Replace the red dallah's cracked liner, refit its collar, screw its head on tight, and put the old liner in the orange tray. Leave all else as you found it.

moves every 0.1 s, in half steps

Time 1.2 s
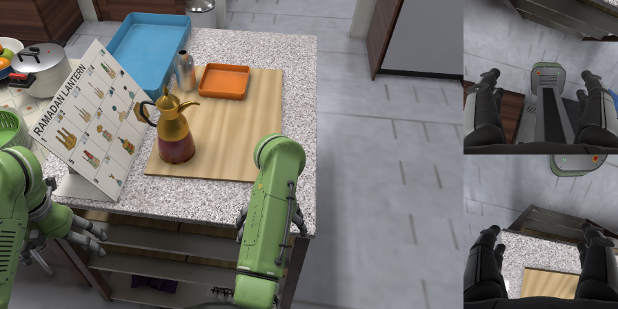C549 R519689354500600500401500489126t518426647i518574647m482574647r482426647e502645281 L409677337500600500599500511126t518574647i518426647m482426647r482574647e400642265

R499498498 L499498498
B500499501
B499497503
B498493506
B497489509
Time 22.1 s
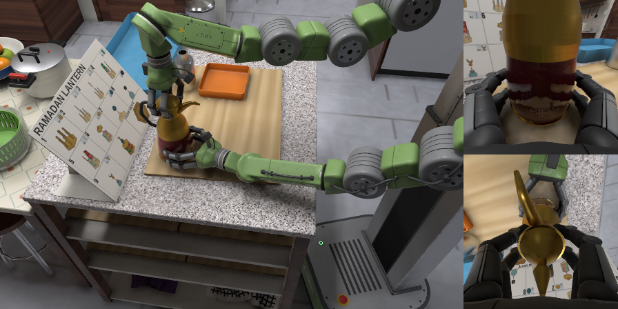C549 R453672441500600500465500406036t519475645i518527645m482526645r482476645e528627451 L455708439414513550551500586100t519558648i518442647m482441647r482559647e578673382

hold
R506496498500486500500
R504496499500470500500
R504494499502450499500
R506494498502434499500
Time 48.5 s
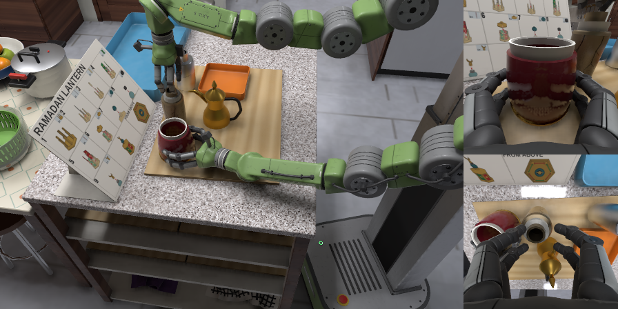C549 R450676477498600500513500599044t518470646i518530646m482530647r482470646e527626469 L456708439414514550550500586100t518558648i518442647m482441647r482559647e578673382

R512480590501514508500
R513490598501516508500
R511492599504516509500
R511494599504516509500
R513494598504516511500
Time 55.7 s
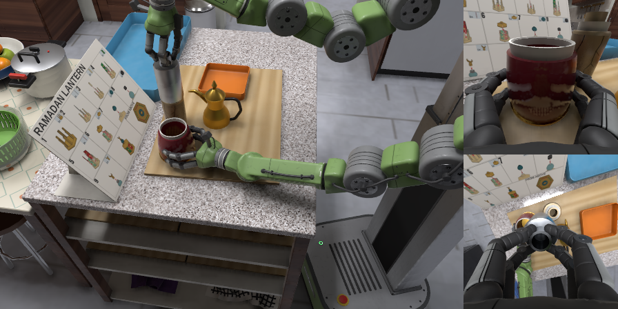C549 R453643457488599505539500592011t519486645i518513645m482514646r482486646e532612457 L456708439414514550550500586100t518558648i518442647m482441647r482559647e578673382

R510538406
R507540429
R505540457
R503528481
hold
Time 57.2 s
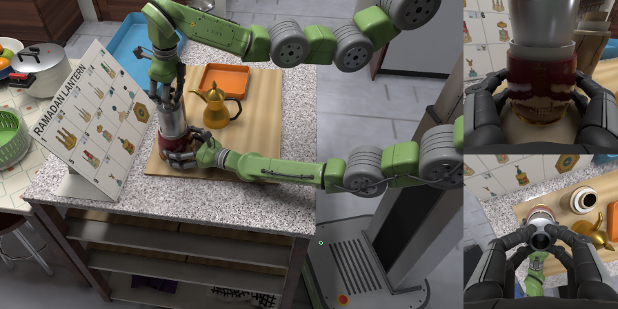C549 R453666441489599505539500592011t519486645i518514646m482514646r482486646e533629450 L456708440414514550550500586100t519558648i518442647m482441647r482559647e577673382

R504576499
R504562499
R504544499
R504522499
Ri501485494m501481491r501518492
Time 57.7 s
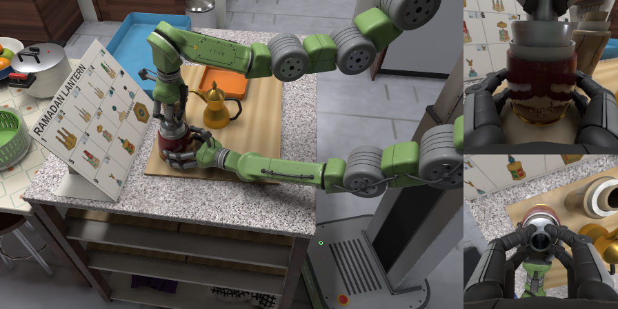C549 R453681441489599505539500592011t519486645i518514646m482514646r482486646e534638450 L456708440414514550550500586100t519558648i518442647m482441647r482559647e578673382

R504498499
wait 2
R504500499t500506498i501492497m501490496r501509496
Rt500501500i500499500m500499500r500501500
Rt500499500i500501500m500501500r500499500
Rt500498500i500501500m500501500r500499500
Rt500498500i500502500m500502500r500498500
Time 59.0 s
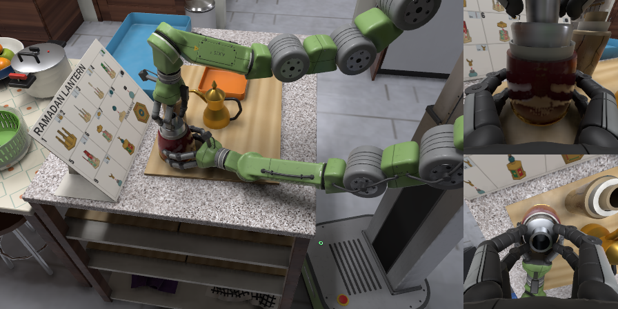C549 R453682441489599505539500592045t518469646i518530646m482531646r482470646e534639450 L456708439414514550550500586100t519558648i518442647m482441647r482559647e577673382

Ri500506500m500505500r500494500
Rt500498501m500501501
R504488499
R503470501
R501456514499500498500
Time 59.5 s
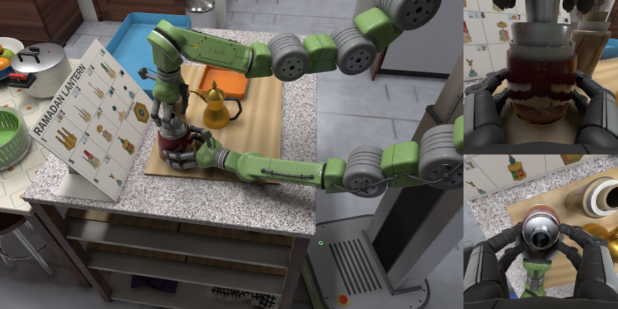C549 R453679441489599505539500592057t518463647i518536646m482537647r482464646e534637450 L456708439414514550550500586100t519558648i518442647m482441647r482559647e577673382

R497452542499500496500
R493462571497500493500
R491480592496500489500
R489496599496500489500
R488504597496500491500
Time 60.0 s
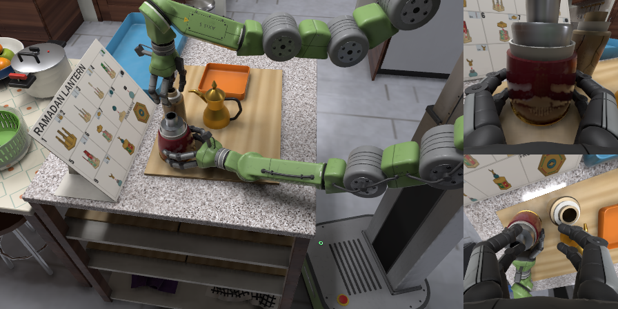C549 R451672459496600502539500592057t518463647i518536646m482537647r482464646e529628460 L456708439414514550550500586100t519558648i518442647m482441647r482559647e577673382

R493506580497500493500
R497504557
R500502532499500498500
hold
R504498500
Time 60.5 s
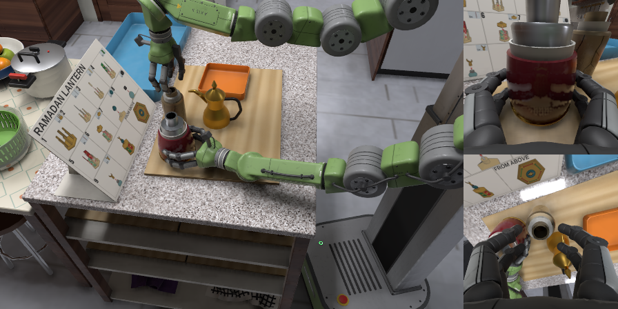C549 R449674473500600500539500592057t518463647i518536646m482537647r482464646e526623467 L456708440414514550550500586100t519558648i518442647m482441647r482559647e578673382

hold
hold
R503512497
R503526497
R503538497
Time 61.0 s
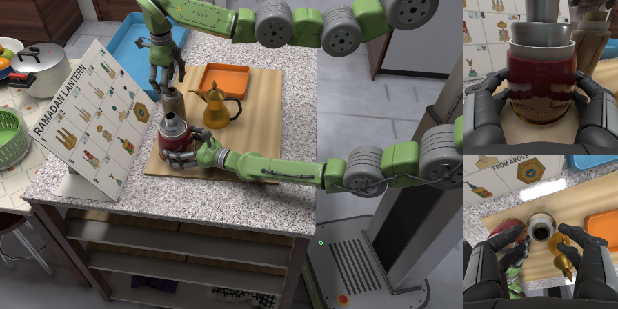C549 R449677473500600500539500592057t518463647i518536646m482537647r482464646e526625467 L456708440414514550550500586100t519558648i518442647m482441647r482559647e578673382

R504538499
R506534498
R506526498
R504514499
R504504499
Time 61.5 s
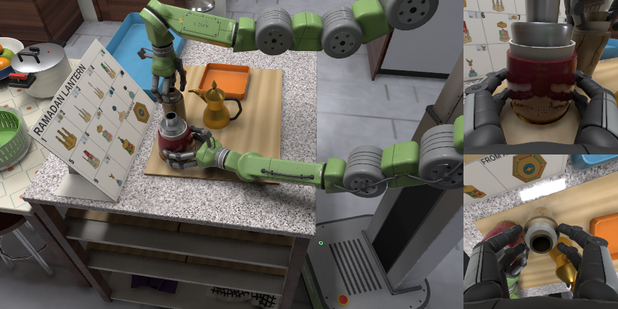C549 R449685472500600500539500592057t518463647i518536646m482537647r482464646e527630467 L456708440414514550550500586100t519558648i518442647m482441647r482559647e578673382

hold
hold
Rt500506500i500495500m500494500r500505500
Rt500511500i500489500m500489500r500511500
Rt500512500i500488500m500488500r500512500
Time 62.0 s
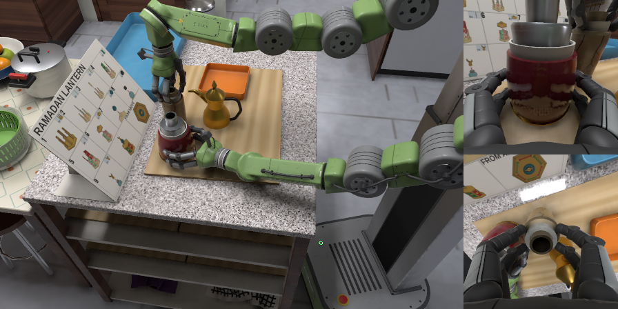C549 R449685473500600500539500592043t518471647i518529646m482530647r482470646e527630467 L456708440414514550550500586100t519558648i518442647m482441647r482559647e578673382

Rt500503499i500497500m500496499r500503500
Rt500504498i500493498m500492497r500507498
Rt500505498i500492498m500491497r500508498
Rt500508498i500489497m500489497r500511497
Rt500509498i500489498m500488498r500512497
Rt500509498i500488497m500487497r500514496
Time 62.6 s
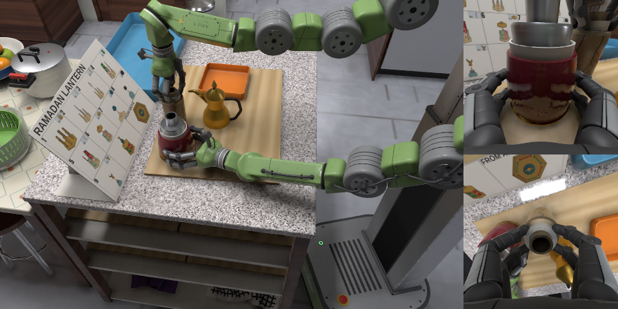C549 R449685473500600500539500592035t518474646i518526646m482527646r482473646e527630467 L456708440414514550550500586100t519558648i518442647m482441647r482559647e578673382

Rt500510497i500487496m500486496r500515496
R506488498t500510497i500485496m500484496r500516496
R506474498t500511497i500484495m500483495r500517495
R505458491t500512497i500483495m500482495r500518495
R505444481
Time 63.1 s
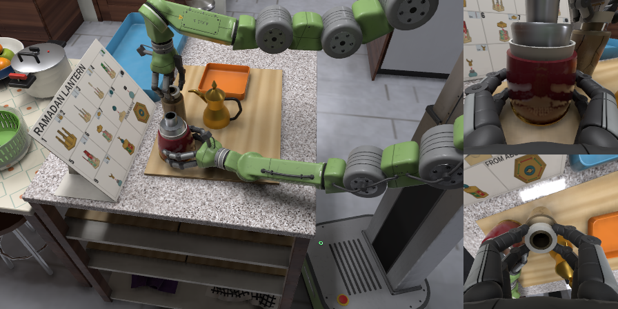C549 R449681472500600500539500592034t518475646i518526646m482527646r482474646e527628467 L455708440414514550550500586100t519558648i518442647m482441647r482559647e578673382

R511444457
R516458425
R518476403
R518486397
R519494405
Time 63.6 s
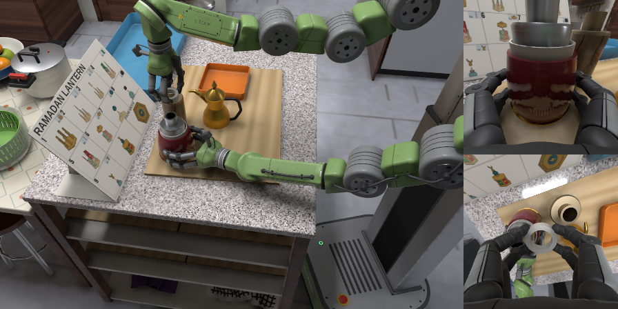C549 R451672454500600500539500592034t518475646i518526646m482527646r482474646e528625457 L456708439414514550550500586100t519558648i518442647m482441647r482559647e578673382

R516500421
R512508444
R509518469
R506516489
R504508499e496512500
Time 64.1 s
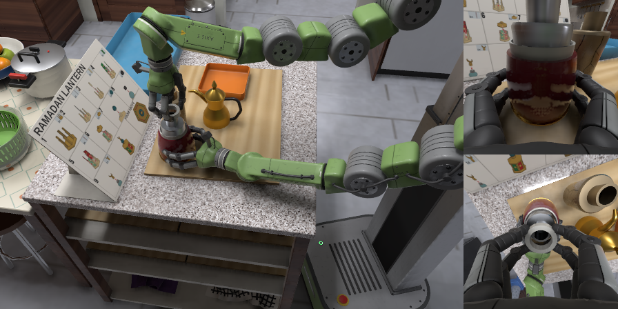C549 R453675441500600500539500592034t518475646i518526646m482527646r482474646e529627451 L456708439414514550550500586100t519558648i518442647m482441647r482559647e577673382

hold
hold
hold
hold
hold
R502498499
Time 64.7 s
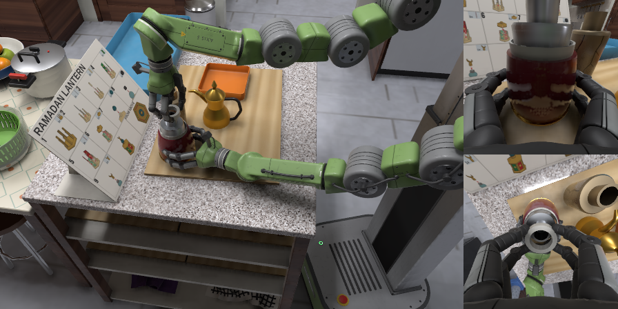C549 R453675441500600500539500592034t518475646i518526646m482527646r482474646e529628451 L456708439414514550550500586100t519558648i518442647m482441647r482559647e578673382

R500500500
R500504500
R503508501
R504508500
R506508500
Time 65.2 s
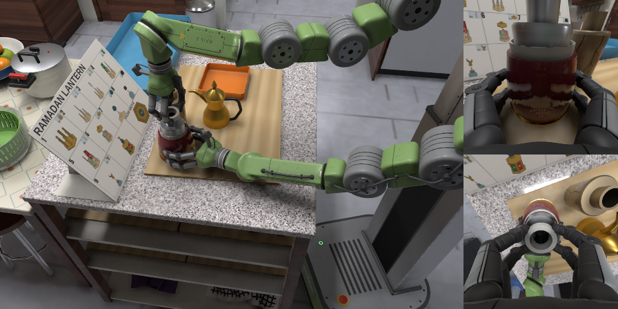C549 R453677441500600500539500592034t518475646i518526646m482527646r482474646e528629451 L456708440414514550550500586100t519558648i518442647m482441647r482559647e578673382

R504508499
R504510499
R504510499
R504510499
R504508499
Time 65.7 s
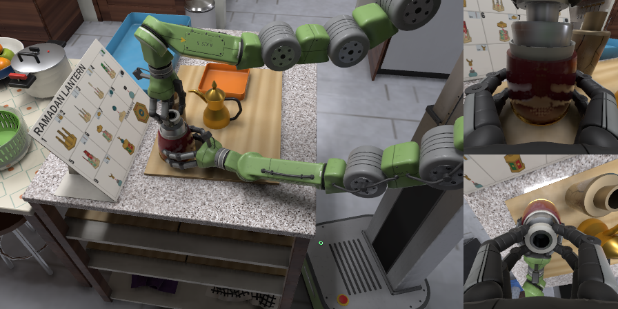C549 R452680441500600500539500592034t518475646i518526646m482527646r482474646e528631451 L456708439414514550550500586100t519558648i518442647m482441647r482559647e578673382

R504508499
R504510500
R504510500
R504508499
R504506499
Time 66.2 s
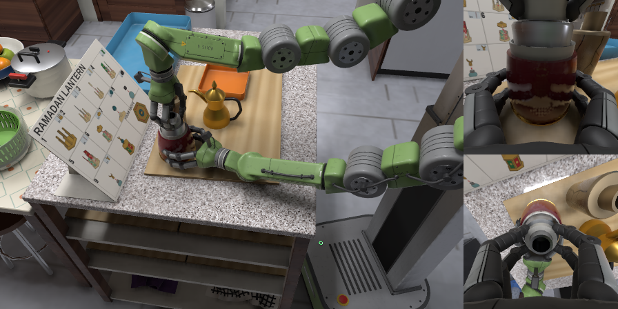C549 R453683441500600500539500592034t518475646i518526646m482527646r482474646e529633451 L456708440414514550550500586100t519558648i518442647m482441647r482559647e578673382

R504504499
hold
hold
hold
Rt500506499i500491498m500491499r500509498
Rt500501500i500499500m500499500r500501500
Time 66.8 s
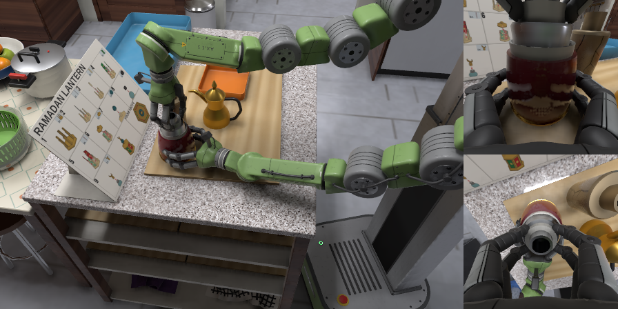C549 R453683441500600500539500592035t518475646i518526646m482527646r482474646e529633451 L456708439414514550550500586100t519558648i518442647m482441647r482559647e578673382

Rt500499500i500501500m500501500r500499500
Rt500499500i500502500m500502500r500499500
Rt500498500i500502500m500502500r500498500
Rt500497500i500503500m500503500r500497500
Rt500491500i500508500m500509500r500491500
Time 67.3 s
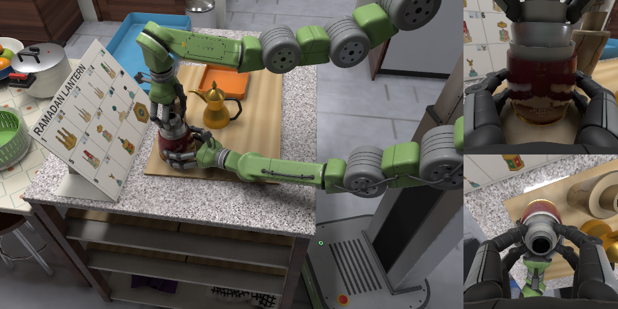C549 R453683441500600500539500592041t519472647i518529646m482529646r482471646e529633451 L456708439414514550550500586100t519558648i518442647m482441647r482559647e578673382

Rt500486500i500513500m500517500r500483500
Rt500488500i500512500m500517500r500481500
Rm500508500r500490500
Rt500497500m500501500r500499500
Rm500498500
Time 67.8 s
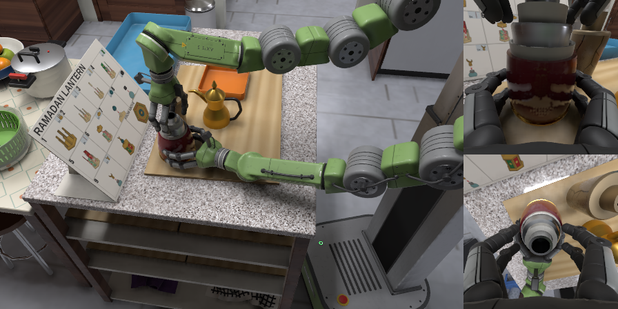C549 R453683441500600500539500592069t519457647i518542646m482545646r482455646e529633451 L455708440414514550550500586100t519558648i518442647m482441647r482559647e577673382

R504486499
R504468499
R507454502r500501500
R512452508500498500500
R524458523500492500500
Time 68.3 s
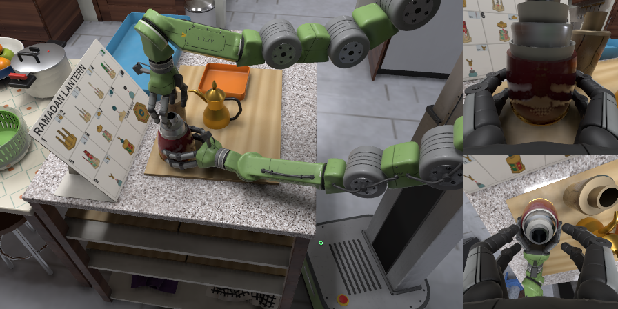C549 R453675442500600500538500593069t519457647i518542646m482544646r482456646e529629452 L456708439414514550550500586100t519558648i518442647m482441647r482559647e578673382

R541468544500486500500
R559478563502480499500
R568484576502476499500e556500538
R573486581501472497500
R573488583501470497500
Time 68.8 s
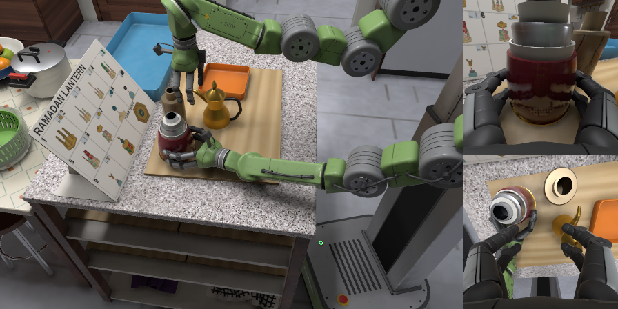C549 R469670460499600500518500598069t519457647i518542646m482544646r482457647e542630460 L456708440414514550550500586100t519558648i518442647m482441647r482559647e577672382

R572492579501470497500
R568496576501472497500
R558500565501476497500
R544504547501484497500
R528504528501492497500
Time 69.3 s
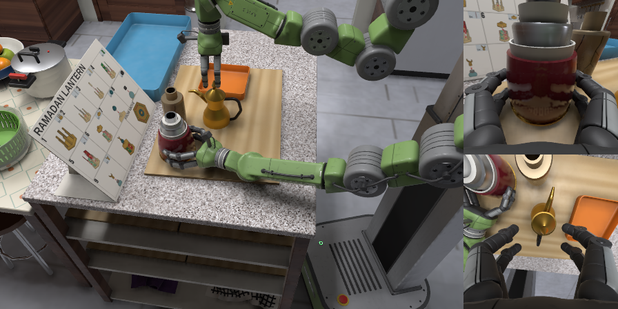C549 R483670476499600500499500600069t519457647i518542646m482544646r482457647e556630467 L456708440414514550550500586100t519558648i518442647m482441647r482559647e577672382

hold
hold
hold
hold
R502518499
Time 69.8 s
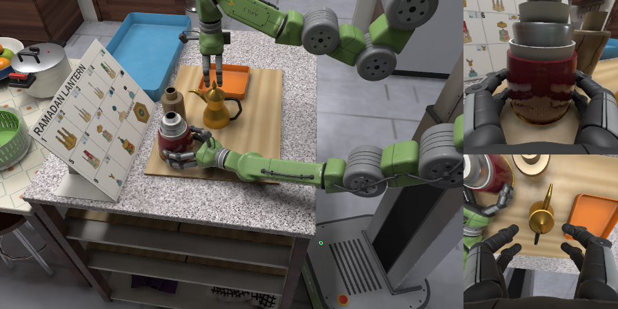C549 R483670477500600500498500600069t519457647i518542646m482544646r482457647e557630467 L456708439414514550550500586100t519558648i518442647m482441647r482559647e577672382

R501538502
R503564501
R502576499
R504584499e510544498
R503578497e510534498
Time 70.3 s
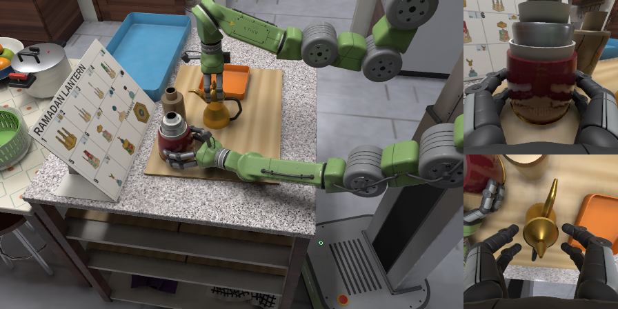C549 R483688477501600500498500600069t519457647i518542646m482544646r482457647e558640467 L456708440414514550550500586100t519558648i518442647m482441647r482559647e577672382

R504560499e506528500
R502540499e502524499
R502518499e500512500
hold
hold
hold
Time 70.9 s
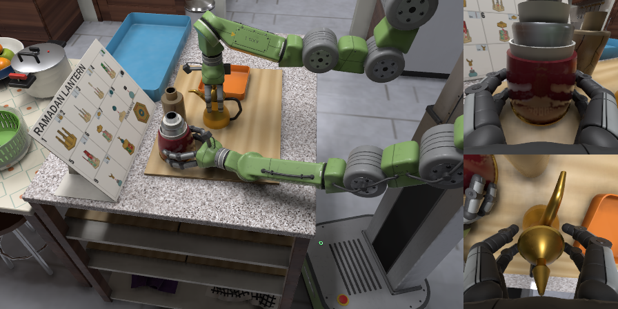C549 R483696477500600500498500600069t519457647i518542646m482544646r482457647e559645467 L456708439414514550550500586100t519558648i518442647m482441647r482559647e577672382

Rt500503500i500497500m500497500r500503500
Rt500508500i500491500m500491500r500508500
Rt500512500i500488500m500488500r500512500
Rt500512500i500488500m500488500r500512500
Rt500512500i500488500m500488500r500512500
Rt500507500i500490500m500489500r500511500
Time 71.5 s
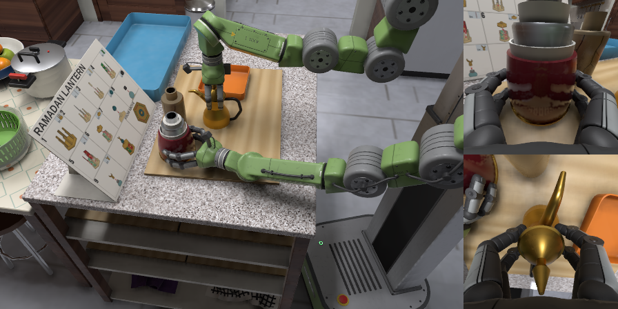C549 R483696477500600500498500600041t519472647i518529646m482530646r482470647e559645467 L456708439414514550550500586100t519558648i518442647m482441647r482559647e577672382

Rt500509497i500488497m500488497r500512497
Rt500521492i500471488m500472489r500527489
R504500499t500524490i500467485m500468486r500531486
Rt500521492i500468486m500469487r500529488
hold
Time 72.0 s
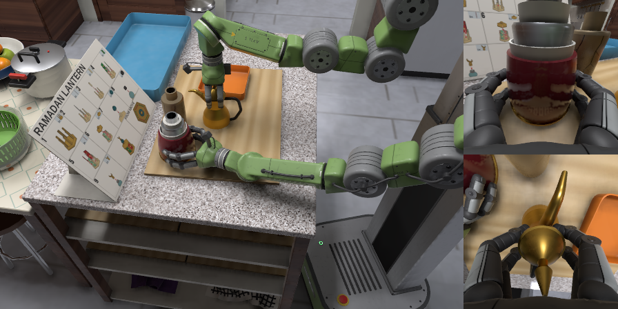C549 R483696477500600500498500600035t519475645i518526646m482527646r482475645e559645467 L456708439414514550550500586100t519558648i518442647m482441647r482559647e577672382

hold
R502496499
R502484499
R503466497
R503442492500498500500t499521492i500466485m500467486r500530487
R503424486500496500500
R498410473500494500500t499524490i500462482m500463483r500534484
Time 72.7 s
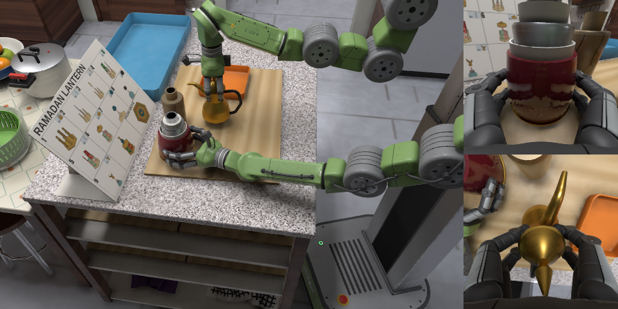C549 R483686476500600500497500600035t519475645i518526646m482527646r482475645e559639467 L456708440414514550550500586100t519558648i518442647m482441647r482559647e577673382

R490406463500492500500t499527488i500458478m500459479r500538481e476448488
R475406454500490500500t499528488i500457477m500458478r500540480
R465412449500490500500
R455420445500490500500
R450428442500492500500
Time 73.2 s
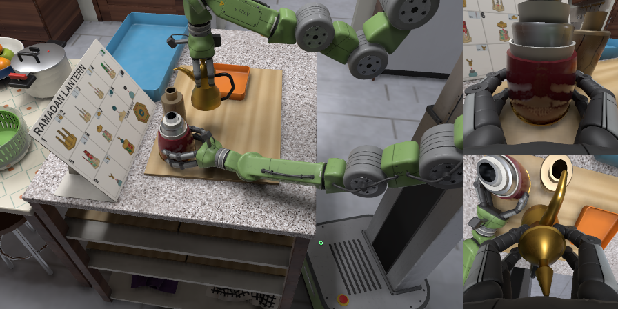C549 R476664465500600500489500599034t519476645i518526646m482527646r482475645e550624463 L456708440414514550550500586100t519558648i518442647m482441647r482559647e577672382

R443438436500492500500e433454472
R439448432499490503500
R435464427499490503500
R435482427499492503500
R447510435499494503500
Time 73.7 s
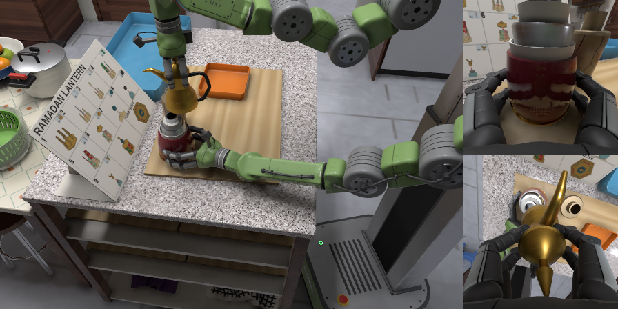C549 R459653448501600500481500598034t519476645i518526646m482527646r482475645e532612455 L456708440414514550550500587100t519558648i518442647m482441647r482559647e577673382

R463536448499494503500
R482554471
R496560489
R502554499
R504538500
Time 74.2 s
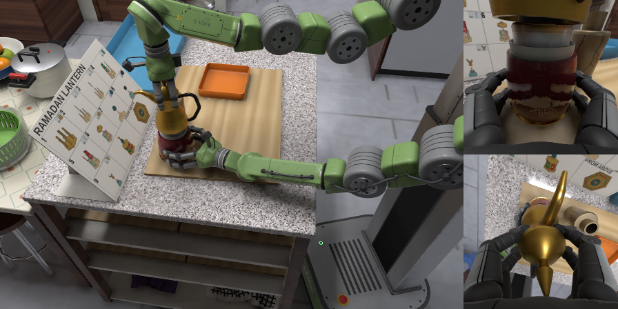C549 R453666441501600500478500598034t519476645i518526646m482527646r482475645e528619451 L455708439414514550550500586100t519558648i518442647m482441647r482559647e578673382

R504516500
hold
R504496499501500502500i500456476 Lt500471498i501554491m501555492r501438489
hold
hold
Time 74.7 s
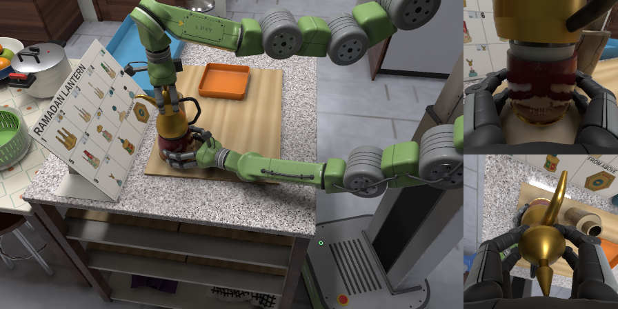C549 R453668441500600500478500598034t519476645i518526646m482527646r482475645e528622451 L455708440414514550550500586100t519558647i518442647m482441647r482559647e577673382

hold
R504498500504500500500
R504500500507500502500
R504502500506500500500
R506504498
R506506498 Li501553492m501555492r501438489
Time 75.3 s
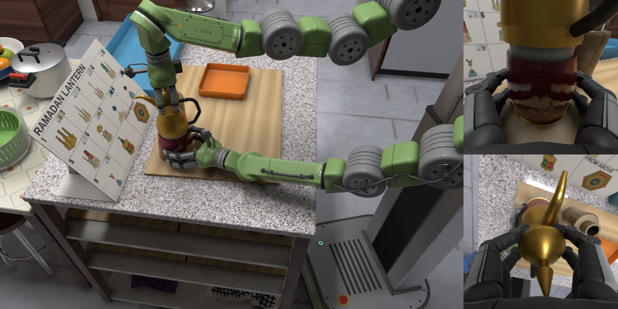C549 R453669441500600503479497598034t519476645i518526646m482527646r482475645e528622450 L455708440414514550550500586100t519558647i518442647m482441647r482559647e577672382

R506508498
R504508499
R504508499
hold
hold
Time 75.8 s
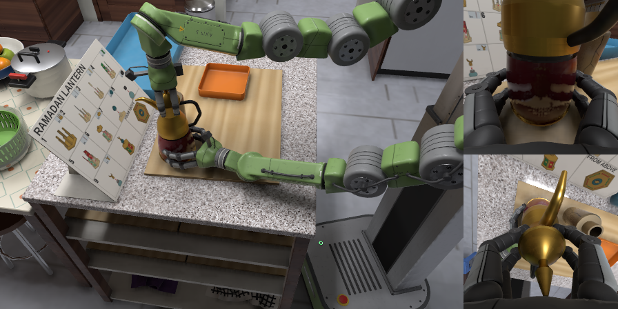C549 R453671441500600504479497598034t519476645i518526646m482527646r482475645e528623450 L456708439414514550550500586100t519558647i518442647m482441647r482559647e577672382

hold
R503506501500528500500
R503506501500558500500
R501506502500586500500
R501506504500604500500
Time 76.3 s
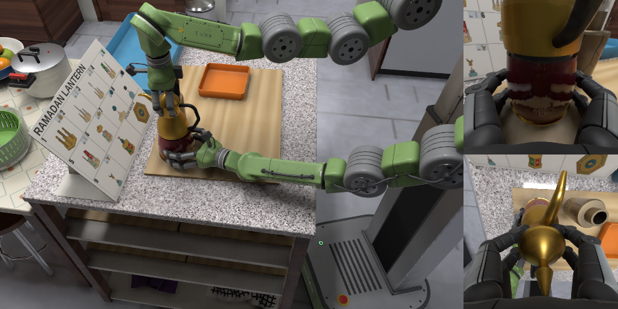C549 R453671441501600503513496599034t519476645i518526646m482527646r482475645e527624450 L456708439414514550550500586100t519558647i518442647m482441647r482559647e577672382

R501506504500614500500
R501506504500616500500t500527489m501457478r501539481
R503506503500618500500
R504506505500618500500
R504506505500616500500
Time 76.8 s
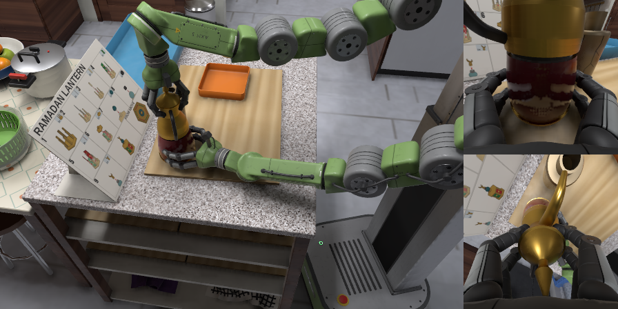C549 R453671441503600501591497541034t519476645i518526646m482526646r482475645e525627451 L456708439414514550550500586100t519558647i518442647m482441647r482559647e577672382

R504506505500616500500
R506506504500616500500
R506506504500618500500
R506506504500618500500
R508506503500616500500
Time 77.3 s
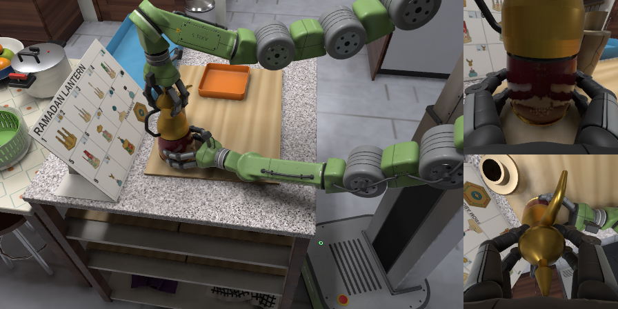C549 R453671441502600497583497444034t519476645i518526646m482526646r482475645e525631452 L455708439414514550550500586100t519558647i518442647m482441647r482559647e577672382

R508506503500616500500
R507506502500616500500
R507506502500616500500
R509506501502616499500t499526489i501457476m501457477r501539481
R507506502500618500500
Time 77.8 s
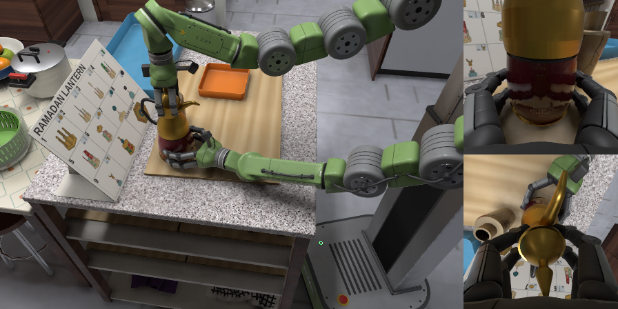C549 R453671442499600497496496400034t519476645i518526646m482526646r482475645e526636452 L456708440414514550550500586100t519558647i518442647m482441647r482559647e577672382

R506506500500618500500
R506506500499618498500 Li501553492m501555492r501438489
R506504500499616498500 Li501553492m501555492r501438489
R506504500500616500500 Li501553492m501555492r501438489
R504504499500616500500 Li501553492m501555492r501438489
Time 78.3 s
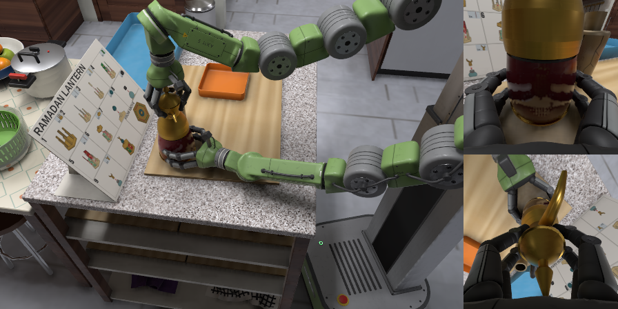C549 R453671441496600499412496452034t519476645i518526646m482526645r482475645e527638451 L456708440415514550550500586100t519558647i518442647m482441647r482559647e577672382

R504504499500616500500 Li501553492m501555492r501438489
R506504498500614500500i501457476m501458477r501539481 Li501553492m501555492r501438489
R506504498500598500500 Li501553492m501555492r501438489
R504504499500578500500 Li501553492m501555492r501438489
R504504499500546500500 Li501553492m501555492r501438489
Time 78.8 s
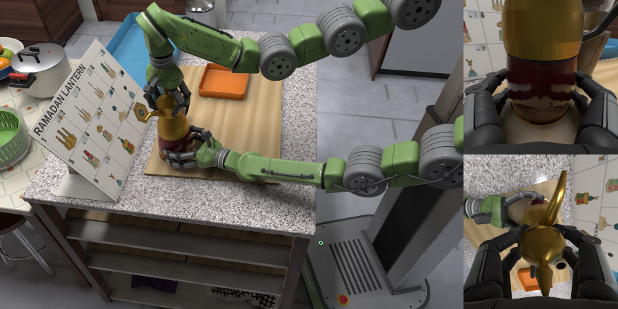C549 R453671441497600502408496538034t519476645i518526646m482526645r482475645e526637450 L456708440414514550550500586100t519558647i518442647m482441647r482559647e577672382

Ri501457476m501458478r501539481 Li501553492m501555492r501438489
Ri501457476m501458478r501539481 Li501553492m501555492r501438489
Rt499526490i501457476m501458478r501539481 Li501553492m501555492r501438489
R504498499i501457476m501458478r501539481 Li501553492m501555492r501438489
Ri501457475m501458477r501539481 Li501553492m501555492r501438489
Ri501457475m501458477r501539481 Li501553492m501555492r501438489
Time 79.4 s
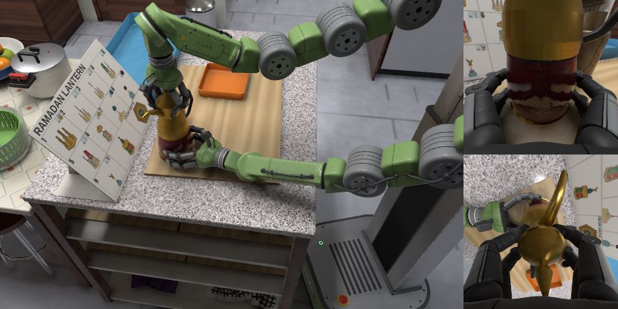C549 R453671441497600502411496545034t519476645i518526646m482526645r482475645e526637450 L455708440414514550550500586100t519558647i518442647m482441647r482559647e577672382

Ri501457476m501458478r501539481 Li501553492m501555492r501438489
Ri501457476m501458478r502539481 Lt499470499i501553492m501555492r501438489
R506496498i501457476m501458478r502539481 Li501553492m501555492r501438489
Ri501457475m502458477r502539481 Li501553492m501555492r501438489
Ri502457475m502458477r502539481 Li501553492m501555492r501438489
Ri502457475m502458477r502539481 Li501553492m501555492r501438489
Rt499520493i501466484m501467485r501531488 Li501553492m501555492r501438489
Rt500507498i501487496m501488496r501511497 Li501553492m501555492r501438489
Rt500499500i500500501m500500501r500500501 Li501553492m501555492r501438489
Rt500499500i500501500m500501500r500499500 Li501553492m501555492r501438489
Rt500499500i500501500m500501500r500499500 Li501553492m501555492r501438489
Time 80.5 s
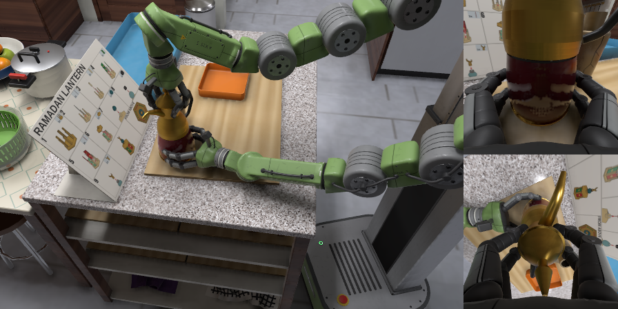C549 R453671441497600502411496545039t519473646i518528646m482529646r482472646e526637450 L455708440414514550550500586100t518558647i518442647m482441647r482559647e577672382

Rt500499500i500502500m500501500r500499500 Li501553492m501555492r501438489
Rt500495500i500506500m500505500r500495500 Li501553492m501555492r501438489
Rt499486501i500513500m500512500r500487500 Li501553492m501555492r501438489
R506498500t499486501i500513500m500515500r500483500 Li501553492m501555492r501438489
Rm500510500r500489500 Li501553492m501555492r501438489
Rm500504500r500496500 Li501553492m501555492r501438489
